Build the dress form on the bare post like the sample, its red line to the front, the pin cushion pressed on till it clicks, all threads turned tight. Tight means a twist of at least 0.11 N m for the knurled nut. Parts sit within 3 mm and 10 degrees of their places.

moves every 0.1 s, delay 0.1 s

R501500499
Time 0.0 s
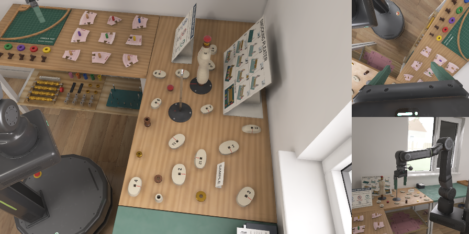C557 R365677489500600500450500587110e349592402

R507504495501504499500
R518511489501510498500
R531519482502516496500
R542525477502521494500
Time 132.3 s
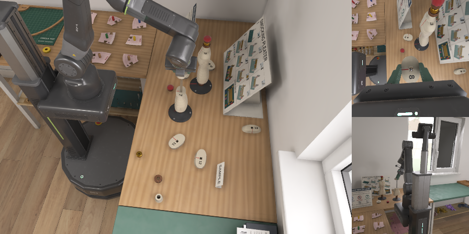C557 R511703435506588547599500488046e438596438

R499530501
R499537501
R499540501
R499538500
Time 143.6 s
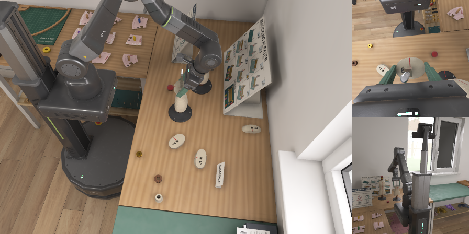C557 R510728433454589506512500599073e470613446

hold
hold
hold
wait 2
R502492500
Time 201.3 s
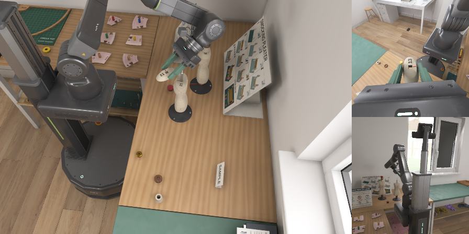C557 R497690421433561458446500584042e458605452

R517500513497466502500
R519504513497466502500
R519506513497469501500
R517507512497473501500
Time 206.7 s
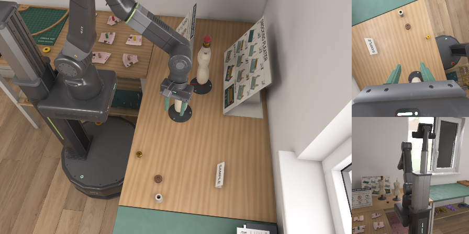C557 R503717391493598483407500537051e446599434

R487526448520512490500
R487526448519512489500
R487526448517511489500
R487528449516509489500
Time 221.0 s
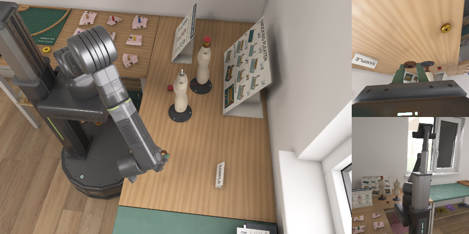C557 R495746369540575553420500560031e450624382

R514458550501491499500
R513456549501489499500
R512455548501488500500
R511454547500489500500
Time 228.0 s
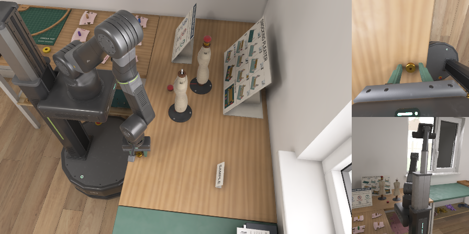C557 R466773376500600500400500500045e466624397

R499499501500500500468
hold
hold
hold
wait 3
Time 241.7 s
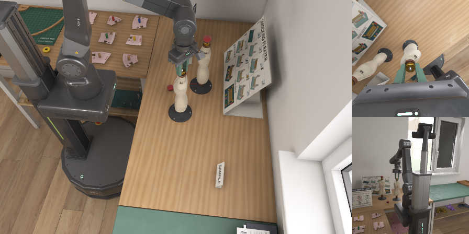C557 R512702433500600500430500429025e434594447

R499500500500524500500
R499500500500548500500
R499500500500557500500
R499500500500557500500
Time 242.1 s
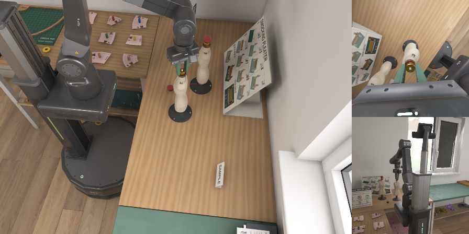C557 R512702433500600500405500468025e434594447

R499500500500557500500
R499500500500558500500
R499500500500558500500
R499500500500557500500
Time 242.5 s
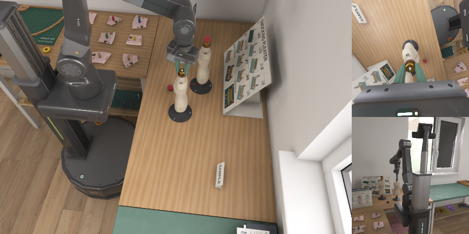C557 R512702433500600500414500552025e434594447

R499500500500557500500
R499500500500558500500
R499500500500558500500
R499500500500557500500
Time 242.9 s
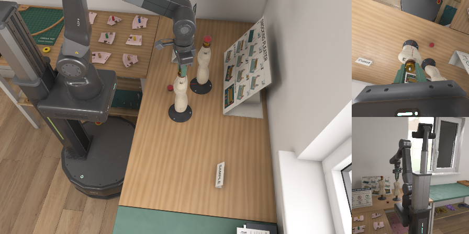C557 R512702433500600500484500599025e434594447

R499500500500557500500
R499500500500558500500
R499500500500558500500
R499500500500557500500
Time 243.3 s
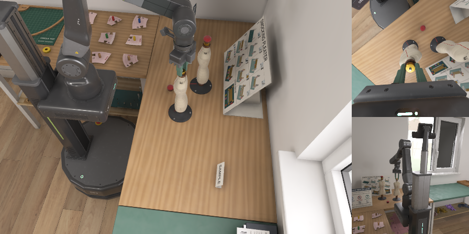C557 R512702433500600500565500576025e434594447

R499500500500557500500
R499500500500558500500
R499500500500558500500
R499500500500557500500
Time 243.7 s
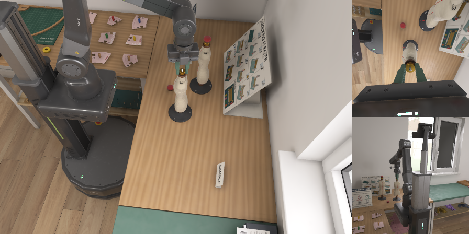C557 R512702433500600500600500499025e434594447

R499500500500557500500
R499500500500558500500
R499500500500558500500
R499500500500553500510
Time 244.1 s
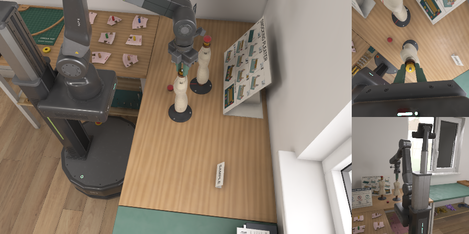C557 R512702433500600500564500423025e434594447

R499500500500533500509
R499500500500512500500
hold
hold
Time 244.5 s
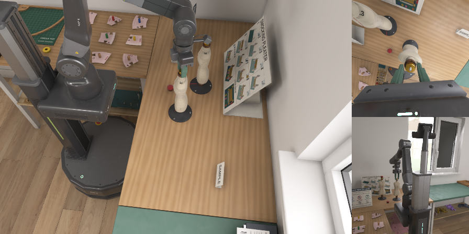C557 R511702433500600500528500404034e434594447

hold
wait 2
R499499500500476500500
R499499500500452500500
R499500500500443499500
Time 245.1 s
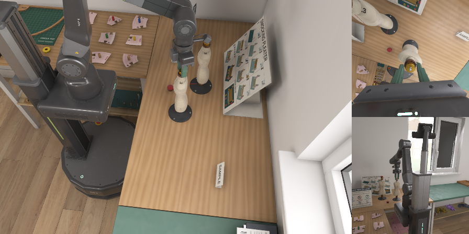C557 R511702433500600500541500409034e434594447

R499500500500443500500
R499499500500443500500
R500499500500442500500
R499500500500442500500
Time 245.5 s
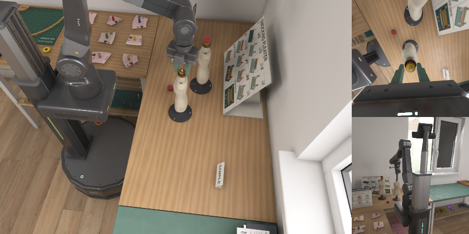C557 R511702433500600500596500472034e434594447

R499500500500443500500
R499500500500443500500
R499499500500443500500
R499499500500443500500
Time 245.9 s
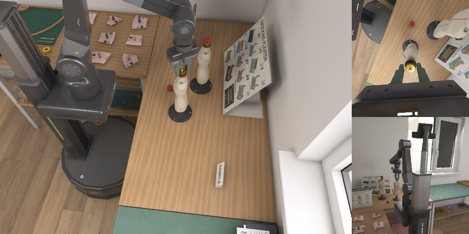C557 R512702433500600500583500556034e434594447

R499499500500443500500
R499500500500443500500
R499500500500442500500
R499500500500442500500
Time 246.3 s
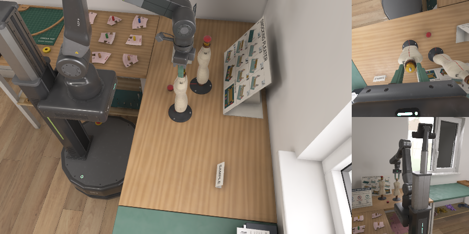C557 R511702433500600500512500599034e434594447

R499499500500443500500
R499499500499443500500
R500499499499443500500
R500500500500443500500
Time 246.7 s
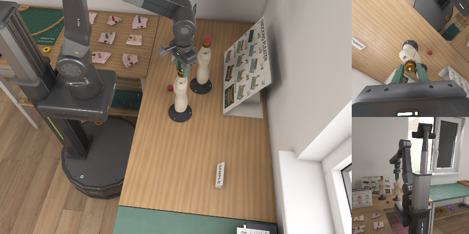C557 R511702433500600500432500573034e434594447

R499500500500443500500
R499499500500442500500
R499499500500442500500
R499500500500443500500
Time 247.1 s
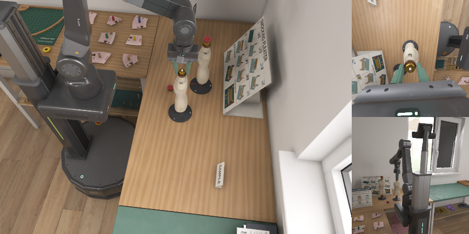C557 R512702433500600500400500495034e434594447

R499500500500447500481
R499499500500467500500
R499499500500488500500
hold
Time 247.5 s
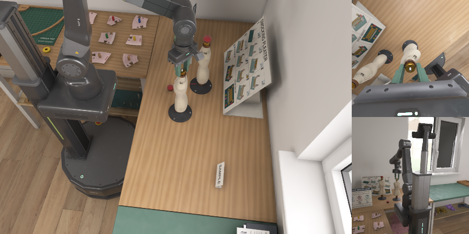C557 R512702433500600500428500431025e434594447

hold
hold
R499499500500525500500
R499499500500549500500
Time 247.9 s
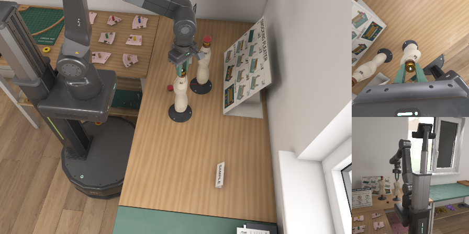C557 R512702433500600500426500433025e434594447

R499499500500556499500
R499499500500557499500
R499499500500557500500
R499499500500557500500
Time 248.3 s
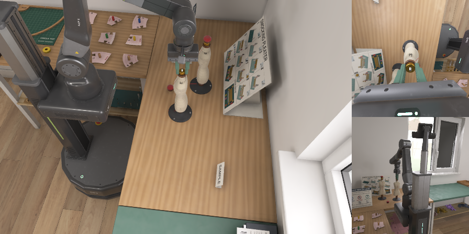C557 R512702433500600500401500511025e434594447

R499499500500558500500
R499499500500558500500
R499500500500557500500
R499500500500557500500
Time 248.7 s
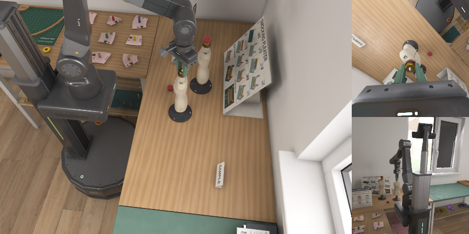C557 R512702433500600500445500583025e434594447

R499500500500557500500
R499500500500557500500
R499500500500558500500
R499500500500558500500
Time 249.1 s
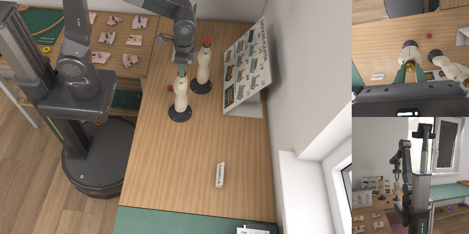C557 R512702433500600500527500596025e434594447

R499500500500557500500
R499500500500557500500
R499500500500557500500
R499500500500557500500
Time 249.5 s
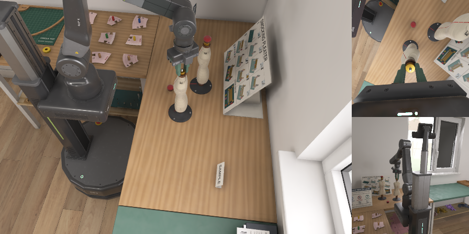C557 R512702433500600500591500541025e434594447

R499500500500558500500
R499500500500558500500
R499500500500557500500
R499500500500557500500
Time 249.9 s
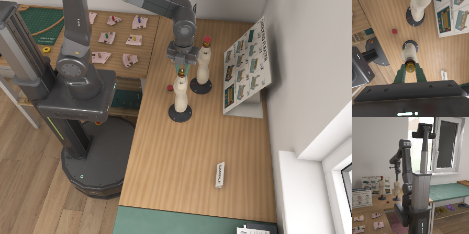C557 R512702433500600500590500457025e434594447

R499500500500557500500
R499500500500554500510
R499500500500534500500
hold
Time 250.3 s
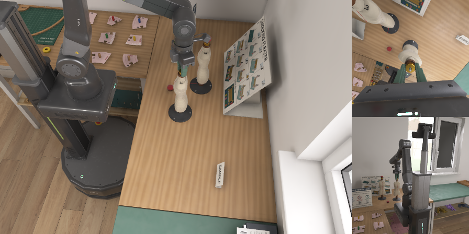C557 R512702433500600500532500405025e434594447

hold
R499499500500500500500
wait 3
R499500500500476500500
R499500500500452500500
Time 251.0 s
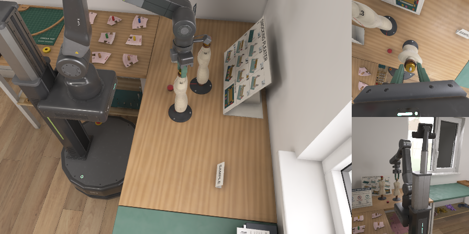C557 R511702433500600500528500404035e434594447

R499499500500443500500
R499499500500443500500
R500499500500443500500
R500500500500443500500
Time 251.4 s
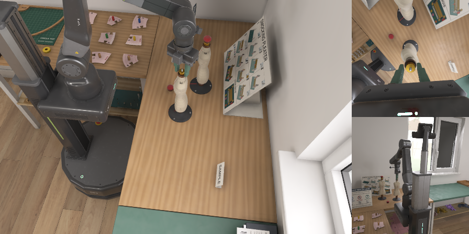C557 R511702433500600500588500452035e434594447

R499500500500443500500
R499500500500443500500
R499499500500443500500
R499499500500443500500
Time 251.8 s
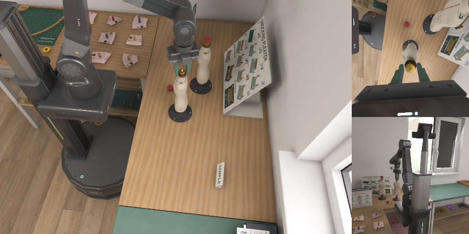C557 R512703433500600500593500536035e434594447

R499499500500443500500
R499500500500443500500
R499500500500443500500
R499500500500443500500
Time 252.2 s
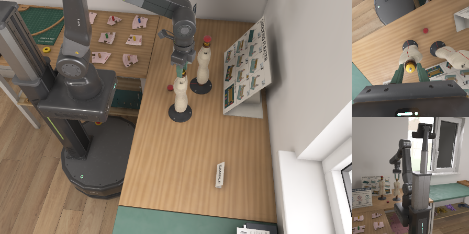C557 R512703433500600500533500594035e434594447

R499499500500443500500
R499499500500443500500
R499499500500442500500
R499500500500442500500
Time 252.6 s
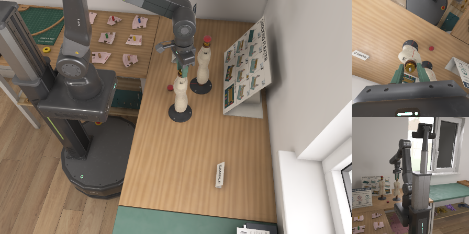C557 R511702433500600500450500587035e434594447

R499500500500443500500
R499499500500443500500
R500499500500443500500
R500500500500443499500
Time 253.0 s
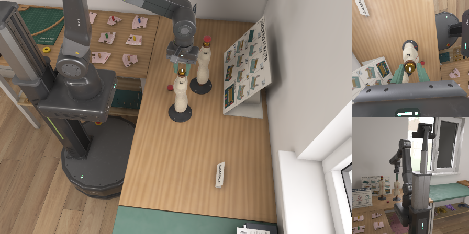C557 R511703433500600500402500517035e434594447

R499500500500443499500
R499499500500447500480
R499499500500467500500
R499500500500488500500
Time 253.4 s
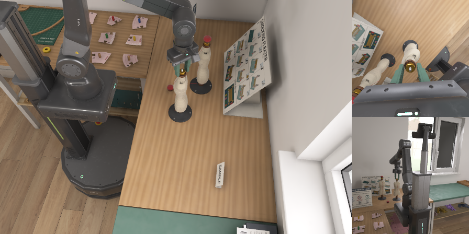C557 R512702433500600500421500438035e434594447

hold
hold
hold
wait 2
R499499500500524500500
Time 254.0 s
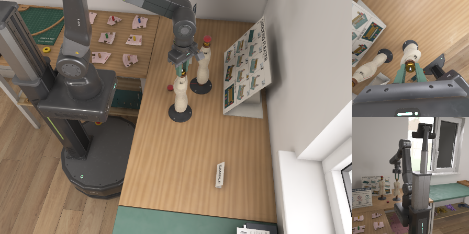C557 R512703433500600500428500430025e434594447

R499500500500548500500
R499500500500557500500
R499500500500557500500
R499500500500557500500
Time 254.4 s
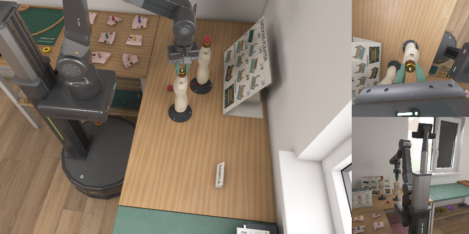C557 R512703433500600500400500491025e434594447

R499500500500557500500
R499500500500557500500
R499500500500558500500
R499500500500558500500
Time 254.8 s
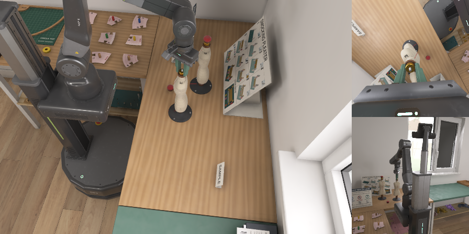C557 R512703433500600500428500570025e434594447

R499500500500557500500
R499500500500557500500
R499500500500557500500
R499500500500557500500
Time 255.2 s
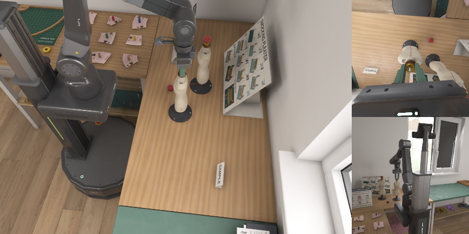C557 R512703433500600500507500600025e434594447

R499500500500557500500
R499500500500557500500
R499500500500557500500
R499500500500558500500
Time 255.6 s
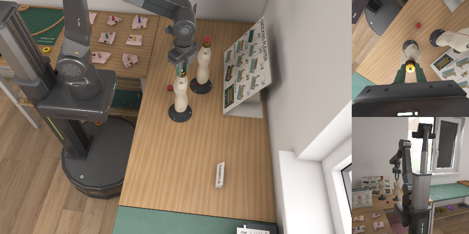C557 R512703433500600500580500560025e435595447

R499500500500558500500
R499500500500557500500
R499500500500557500500
R499500500500557500500
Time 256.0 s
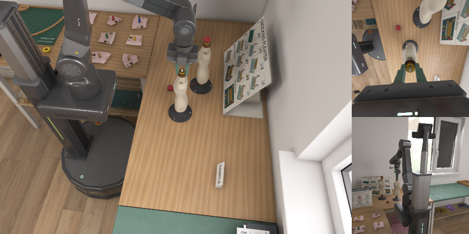C557 R512703433500600500597500477025e435595447

R499500500500557500500
R499500500500557500500
R499500500500553500510
R499500500500534500500
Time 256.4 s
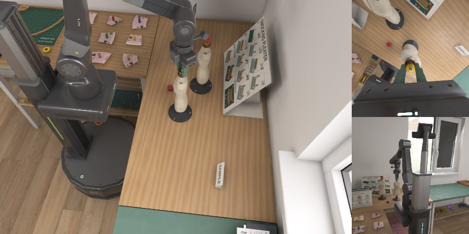C557 R512703433500600500547500412025e435595447

hold
hold
hold
hold
R499499500500476500500
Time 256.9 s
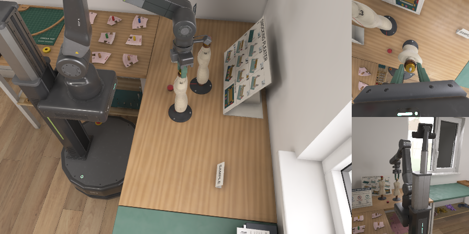C557 R511703433500600500528500404035e435595447

R499499500500452500500
R499499500500444500500
R499500500500444500500
R499500500500443500500
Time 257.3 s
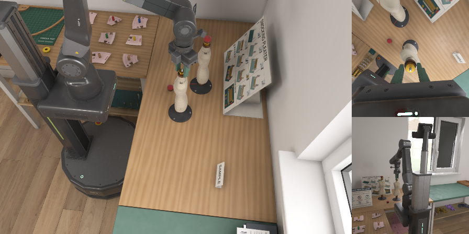C557 R511703433500600500575500434035e435595447

R500499500500443500500
R499499500500443500500
R499500500500443500500
R499500500501443500500
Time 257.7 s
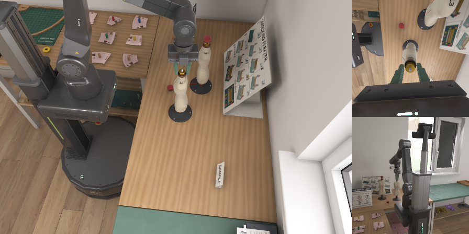C557 R511703433500600500599500514035e435595447

R499499500501443500500
R499499500500443500500
R499499500500443500500
R499500500500443500500
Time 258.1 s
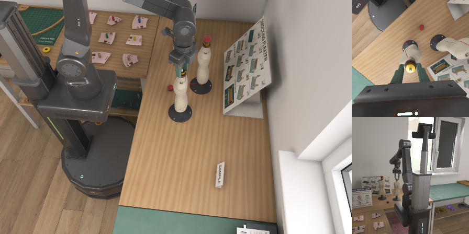C557 R511703433500600500553500584035e434594447

R500500500500443500500
R499500500500443500500
R499499500500444500500
R499499500500444499500
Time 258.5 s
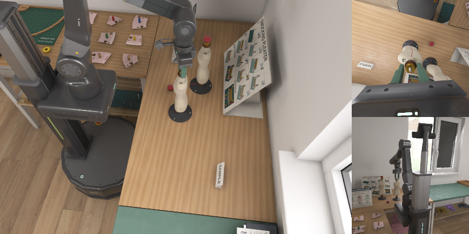C557 R512703433500600500470500596035e435595447

R499499500500443499500
R499500500500443500500
R499500500500443500500
R500500500500443500500
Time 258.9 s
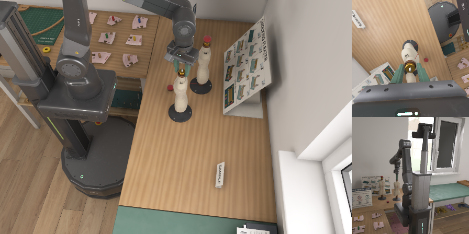C557 R511703433500600500408500540035e434594447

R499499500500443500500
R499499500500443500500
R499499500500447499480
R499500500500467499500
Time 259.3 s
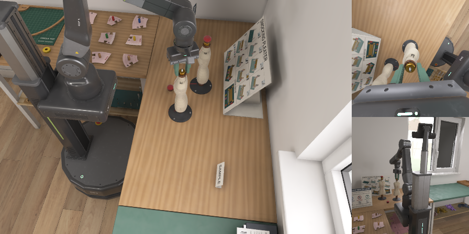C557 R511703433500600500410500456035e435595447

hold
hold
R499499500500500500500
hold
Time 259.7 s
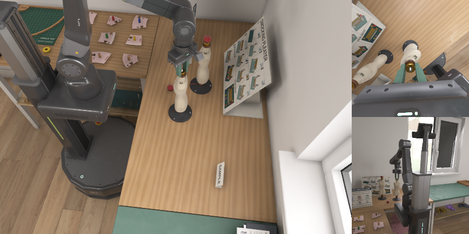C557 R512703433500600500426500432025e434594447

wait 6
R499498500500523500500
R499498500500545500500
R499499500500553500500
R499499500500554500500
